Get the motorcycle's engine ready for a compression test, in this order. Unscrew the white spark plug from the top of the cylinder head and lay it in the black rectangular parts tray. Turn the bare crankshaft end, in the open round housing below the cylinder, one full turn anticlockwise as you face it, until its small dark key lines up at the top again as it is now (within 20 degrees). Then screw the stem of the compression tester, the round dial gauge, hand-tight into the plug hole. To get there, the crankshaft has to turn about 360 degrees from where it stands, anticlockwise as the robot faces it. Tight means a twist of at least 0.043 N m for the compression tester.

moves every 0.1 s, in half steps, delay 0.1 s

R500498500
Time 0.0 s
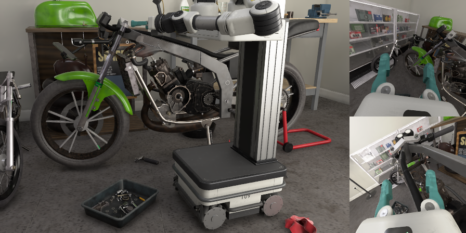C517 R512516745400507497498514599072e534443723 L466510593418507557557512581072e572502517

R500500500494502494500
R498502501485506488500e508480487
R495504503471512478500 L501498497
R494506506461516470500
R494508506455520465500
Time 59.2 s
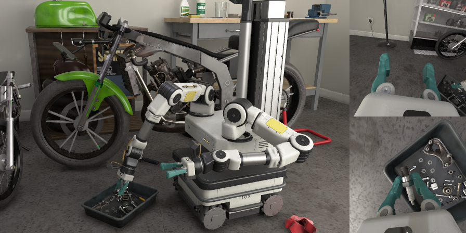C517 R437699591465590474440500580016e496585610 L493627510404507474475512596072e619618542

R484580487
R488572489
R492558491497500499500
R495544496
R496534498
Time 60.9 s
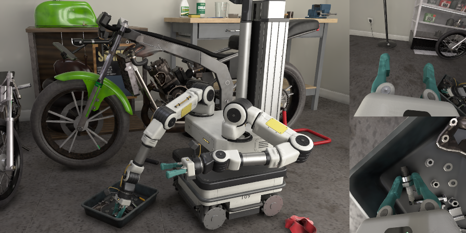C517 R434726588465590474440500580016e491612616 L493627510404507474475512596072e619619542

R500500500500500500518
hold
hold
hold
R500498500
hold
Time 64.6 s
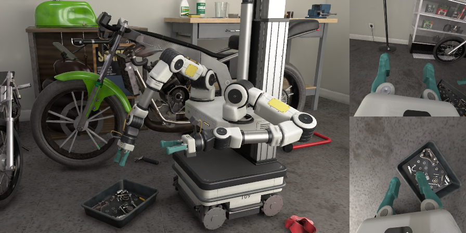C517 R440658592465590474440500580034e499547614 L493605510404507474475512596072e619598541

R500456500e499456498 L500454500e500458500
R501456502e499456498 L501454502e500456500
R499452503e500454500 L501452502e500454500
R499452503e500454500 L501452502e500454500
R500452500e500454500 L499454503e500456500
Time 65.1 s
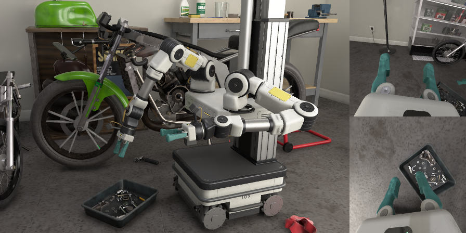C517 R440647592465590474440500580034e499536614 L493594510404507474475512596072e619587541

R500452500e500454500 L501454502e500454500
R500454500e500454500 L501452502e500454500
R501454502e500456500 L500452500e500456500
R501456502e502456499 L500454500e500458500
R501458502e501458497 L501458502e498458501
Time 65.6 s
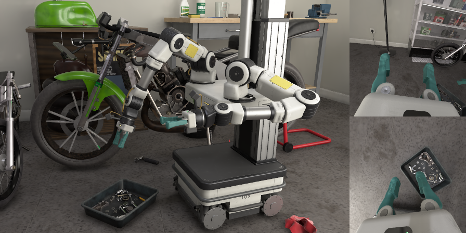C517 R440636592465590474440500580034e499525614 L493583510404507474475512596072e619576541

R500466500e500466493 L501464502e499464506
R500476500e501476494 L501476502e498476504
Re501490497 L501488502e498490501
Le500498500
hold
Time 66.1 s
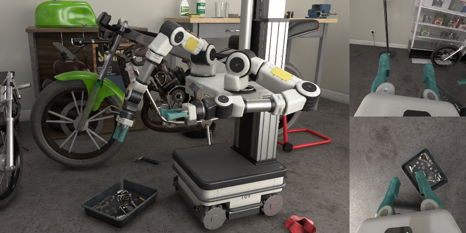C517 R440631592465590474440500580034e499518613 L493578510404507474475512596072e619569542

hold
hold
R504498507491512501500
R507496514483528499500
R511496524474544500500
R511496528467552500500
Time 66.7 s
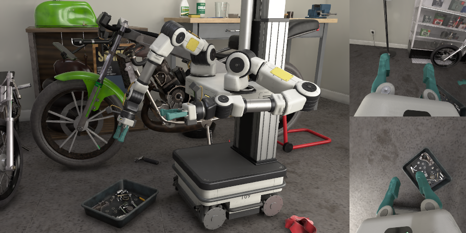C517 R440631593463589472447505585034e501518612 L493578510404507474475512596072e619569542

R512498533462558501500
R510496534462560501500
R513498535462562501500
R512496533462562501500
R513498535460562500500
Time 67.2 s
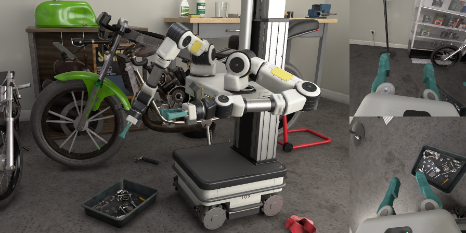C517 R443630600448579468491532594034e507521607 L493578510404507474475512596072e619569542

R513496535460560500500
R514498536462560501500
R514498536462560501500
R514498536461562499500
R512498537461560499500e489500505
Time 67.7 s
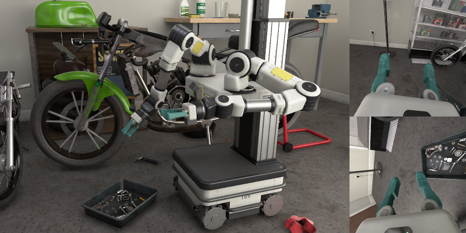C517 R447630608433569474534560572034e509522606 L493578510404507474475512596072e619569542

R515498538461560502500e487500506
R515498538459558503500
R517498541457558504500
R517498544456556505500
R519498547455554508500
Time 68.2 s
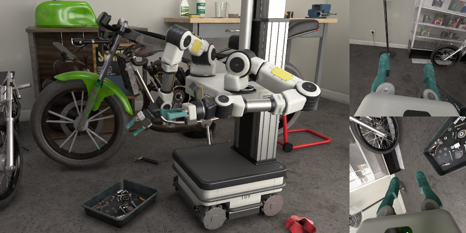C517 R450629618422562488558578523034e506522607 L493578510404507474475512596072e619569542

R520498549454554511500
R521498551452552515500
R522498552452550517500
R524498556450548518500
R524498556451546520500
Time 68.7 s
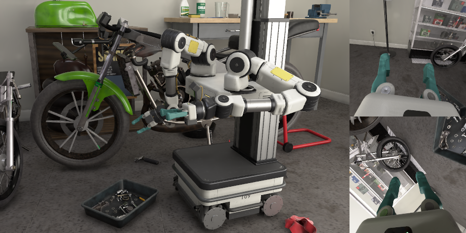C517 R456629629414551503547581466034e500526609 L493578510404507474475512596072e619569542

R526498557452546525500
R525500560451544527500
R526498562450542530500
R528498565451542532500
R531498566450542533500
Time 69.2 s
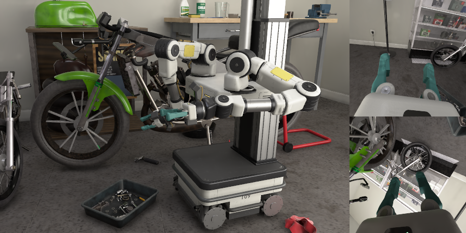C517 R462629643409537518510563423034e493536612 L493578510404507474475512596072e619569542

R531500566451542535500
R528498565451542535500
R529498567451542535500
R532498567452540536500
R533498569452540536500
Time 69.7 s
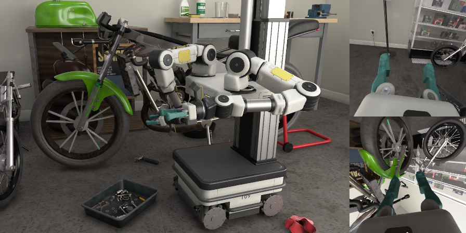C517 R470628659410522538467524409034e486547618 L493578510404507474475512596072e619569542

R535496572453538538500
R540494576452538541500
R544492579455536544500
R546492582456536546500e484536537
R549490585458534549500e487536535
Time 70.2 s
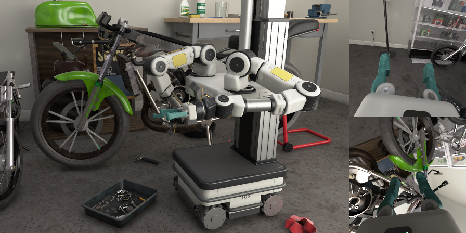C517 R479627676420513559440474424034e480556627 L493578510404507474475512596072e619569542

R551488589459532551503
R555486591463532553500
R559484593464530555505
R560482595465530556500
R561482597466530558506
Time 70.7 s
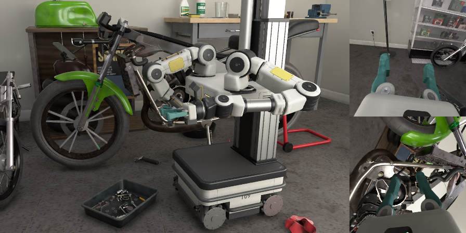C517 R492624698435503576446428457034e477565638 L493578510404507474475512596072e619569542

R562482598468530557500
R563482597468530557507
R561482594470528556500
R556484585472526552500
R544488567479520540500
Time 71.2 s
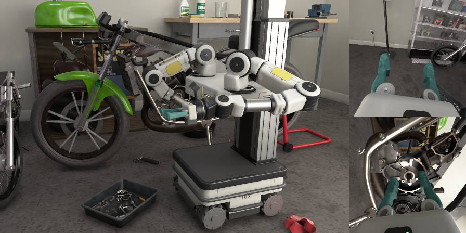C517 R507620721454498589482402489041e474571653 L493577510404507474475512596072e619569542

R532492549485516529500
R516496525491510515500
hold
hold
hold
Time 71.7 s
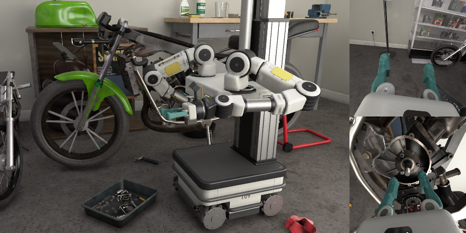C517 R514618731465500594504400501041e474571661 L493577510404507474475512596072e619569542

hold
hold
R499500498
hold
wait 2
R493500519
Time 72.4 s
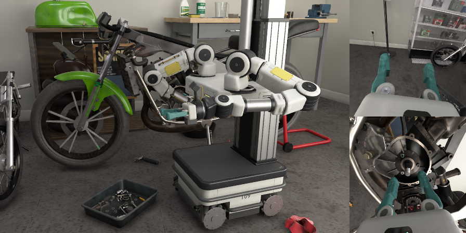C517 R514618731465500594503400501041e473571660 L493577510404507474475512596072e619569542

R488500537
R483500547
R484500544500500500496
R484500541
R484500541500500500495
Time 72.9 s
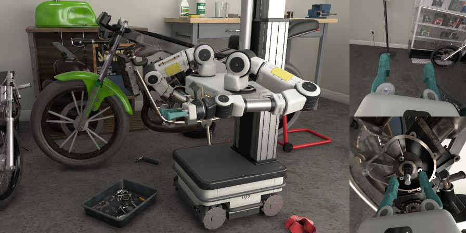C517 R511619739465500594503400501041e473571663 L493577510404507474475512596072e619569542

R485498539
R487498535
R491500523
R497500509
hold
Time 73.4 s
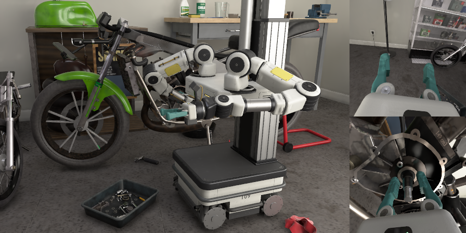C517 R508619747465499594503400501036e474571666 L493577510404507474475512596072e619569542

hold
hold
R500500500500500500464
hold
hold
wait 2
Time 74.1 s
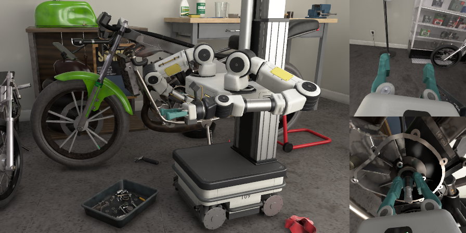C517 R508619747465499594503400501022e474571666 L493577510404507474475512596072e619569542

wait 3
R500500500501500497500
R500500500505500485500
R500500500509500473500
R500500500508500476500
hold
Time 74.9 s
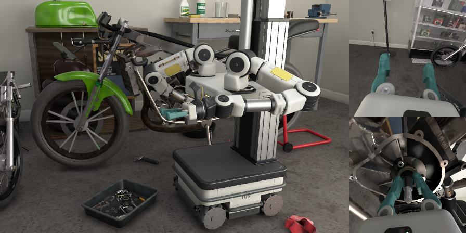C517 R508619747465499594495400497021e474571665 L493577510404507474475512596072e619569542

hold
hold
R500498500505500485500
R500498500510500472500
R500498500513500465500
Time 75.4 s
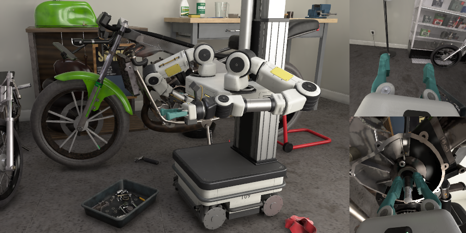C517 R508619747465500594488401495021e474572664 L493577510404507474475512596072e619569542

R500498500513500465500
R500498500514500460500
R500498500517500453500
R500498500516500456500
R500498500513500465500
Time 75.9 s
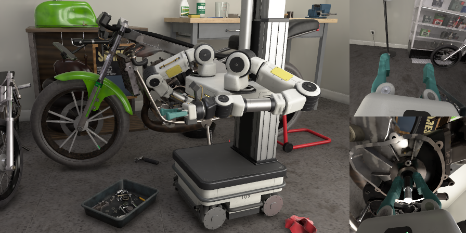C517 R508619747465500594456412483021e475574661 L493577510404507474475512596072e619569542

R500498500507500478500
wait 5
R500496500
hold
hold
R502496499506500484500
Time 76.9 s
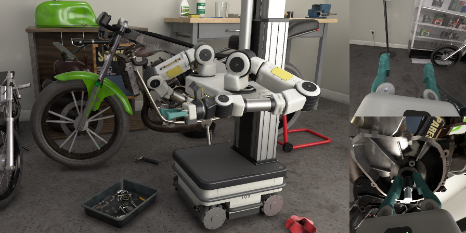C517 R508619747465500594443421478021e475574659 L493577510404507474475512596072e619569542

R502496499512500471500
R502496499513500465500
R502496499512500471500
R502496499514500467500
R502494499515500461500
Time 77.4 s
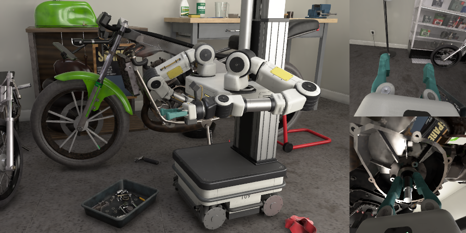C517 R508619747465500594429435473021e476575657 L493577510404507474475512596072e619569542

R502494499516500456500
R502494499518500455500
R502494499518500455500
R502494499519500456500
R502494499516500463500
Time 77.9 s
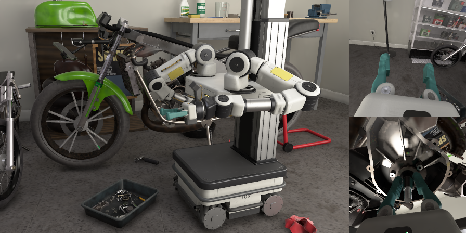C517 R508619747465501594412466467022e477577654 L493577510404507474475512596072e619569542

R502494499512500471500
R502494499508500483500
hold
hold
hold
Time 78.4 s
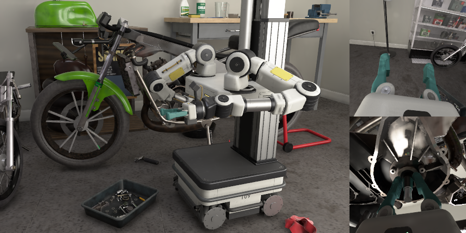C517 R508619747465501593407487465021e478578653 L493577510404507474475512596072e619569542

R502496499507500486500
R502496499512500471500e507506486
R502496499515500464500
R502498499515500464500
R501498497516502459500
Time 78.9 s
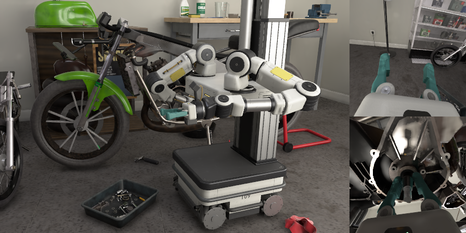C517 R508618747464500593407505464021e479579651 L493577510404507474475512596072e619569542

R502498499519502449500e499500496
R502500499523500444500e495496503
R502500499523500444500
R502500499522500443500 L500498500
R502500499520500444500e499500498
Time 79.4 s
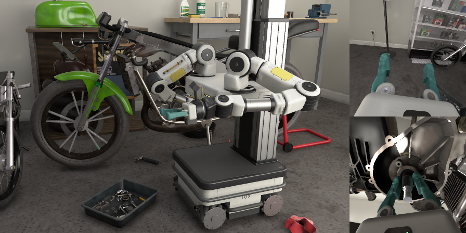C517 R508618747465500594420552470021e479579650 L493577510404507474475512596072e619569542

R502500499520500444500
R502500499520500444500e494496506
R504500499520500444500
R504500499520500444500e500500500
R504498499520502444500e500498500
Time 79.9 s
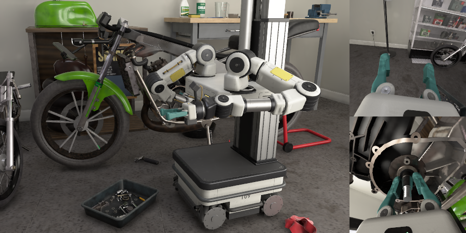C517 R508618747464500593449583480021e479579650 L493577510404507474475512596072e619569542

R504498499522502443500
R504498499522500445500e500500500
R504498499522500443500
R504498499522500445500e498498504
R504498499522502445500
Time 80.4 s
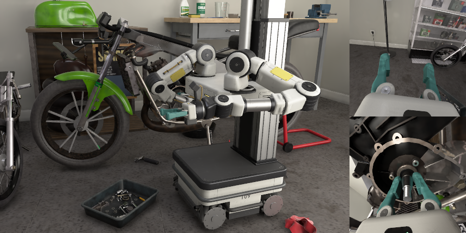C517 R508619747464500593493600497021e479579650 L493577510404507474475512596072e619569542

R504496499522502445500e500500500
R506496501522502445500e499498503
R506496501522500445500
R506496501522500445500e495496508
R504494499522500445500
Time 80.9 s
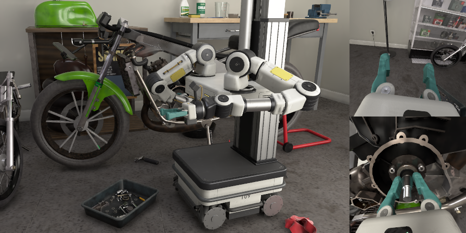C517 R508619747464500593538592514021e479579650 L493577510404507474475512596072e619569542

R504494499523502447500
R504494499523502447500e500500500
R504494499523502447500
R504494499523500447500e495496508
R504492499523500447500
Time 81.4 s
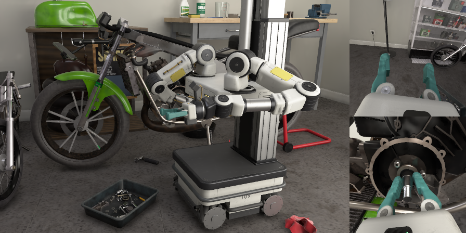C517 R508619747465500594574562528021e479579650 L493577510404507474475512596072e619569542

R504492499522500445500e497496502
R504492499522500445500e499498498
R503492498523500447500e498496504
R502492499523500447500e498498501
R502492499523500447500e502502496
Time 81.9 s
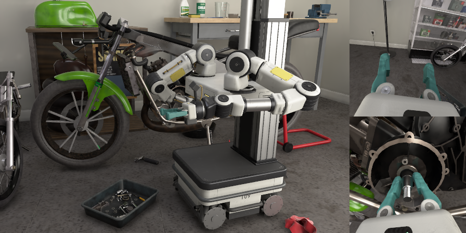C517 R508619747465501594592517535021e479579650 L493577510404507474475512596072e619569542

R502492499524500446500e499500498
R502492499524500446500e499498498
R502492499524500446500e498496504
R501492497523500447500e500498500
R501494497523500447500e501500497
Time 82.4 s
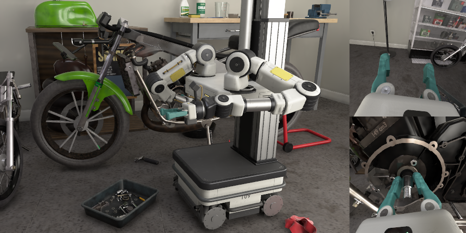C517 R508619748465500594589469533022e479579651 L493577510404507474475512596072e619569542

R501494497523500444500e501500497
R501494497522498445500
R501496497520498454500e498498504
R501496497515500464500
R501496497509500480500
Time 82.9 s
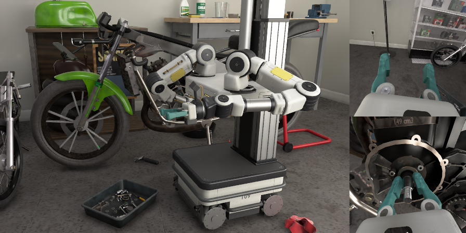C517 R508619748465500594567431525022e479579650 L493577510404507474475512596072e619569542

R502498499503500491500
hold
hold
R502498499500500500514
hold
hold
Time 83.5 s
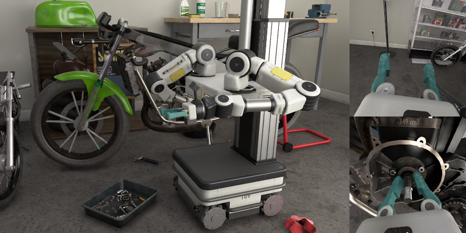C517 R508618747465500594563426523021e479579651 L493577510404507474475512596072e619569542

hold
R500502500498500504500
R500500500491500520500
R500500500483500540500
R500500500475500564500
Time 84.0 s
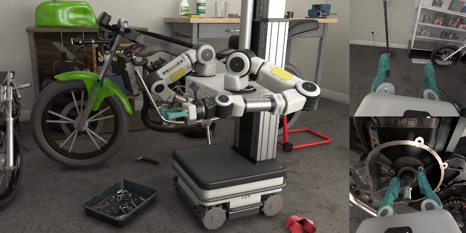C517 R508618747465500594566429525035e479579651 L493577510404507474475512596072e619569542

R500500500468500583500e487486528
R500500500465500592500
R500500500463500593500
R500500500463500593500
R501500502464500591500e488482532
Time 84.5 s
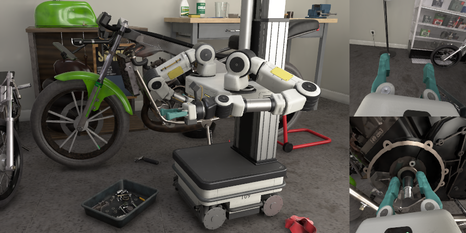C517 R508618747465500594593493535035e476575657 L493577510404507474475512596072e619569542

R500498500470500579500
R500498500476500561500
R500500500485500536500
hold
hold
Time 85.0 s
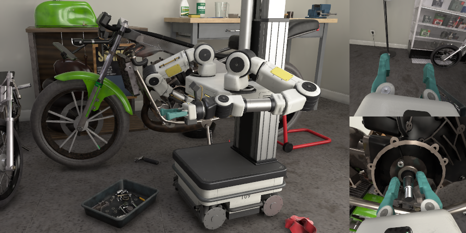C517 R508618747465500594579553530035e474572662 L493577510404507474475512596072e619569542

hold
hold
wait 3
R501500502493500519500
R501500502485500536500
R500500500483500547500
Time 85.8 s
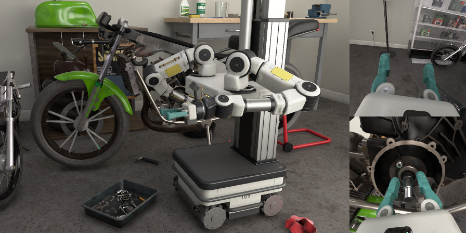C517 R508618747465500594572564527035e474572664 L493577510404507474475512596072e619569542

R500500500484500544500
R500500500489500531500
Re498494511
R500498500
R500498500500500500465
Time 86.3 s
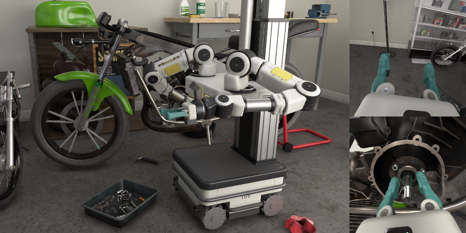C517 R508619747465499594557579521035e473571666 L493577510404507474475512596072e619569542

hold
hold
hold
hold
hold
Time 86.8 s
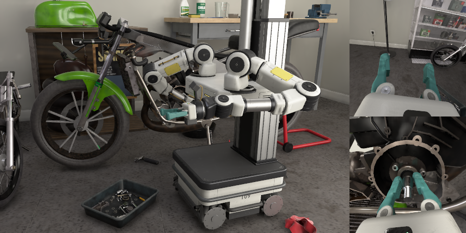C517 R508619747465500594557579521021e473570667 L493577510404507474475512596072e619569542

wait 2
R500498500501500497500
R500498500503500491500
R500498500507500481500
R500498500512500468500
R500498500514500460500
R500498500516500456500
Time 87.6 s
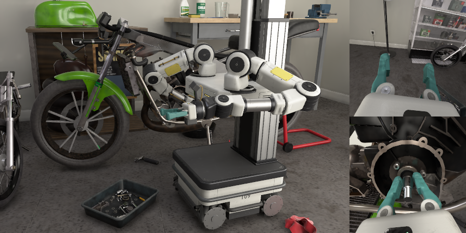C517 R508619747465500594568569525021e474571665 L493577510404507474475512596072e619569542

R500498500516500456500
R500498500516500456500
R500498500516498456500
R500498500516498456500
R500498500518500457500
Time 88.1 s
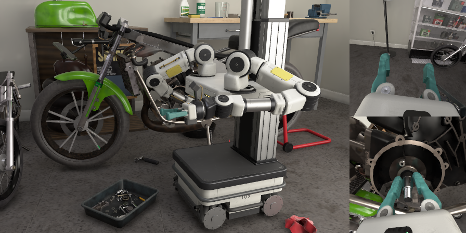C517 R508619747465500594588536533021e475573661 L493577510404507474475512596072e619569542

R500498500518500457500
R500498500518500457500e505508490
R500498500516500456500
R500498500518500457500
R500498500518500457500
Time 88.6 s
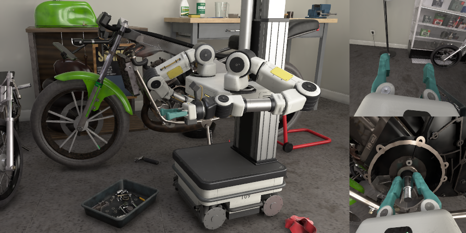C517 R508619747465500594594497535021e476575657 L493577510404507474475512596072e619569542

R502498499518498457500
R502498499516498456500
R502498499516500456500
R502498499518500457500
R502498499516500459500
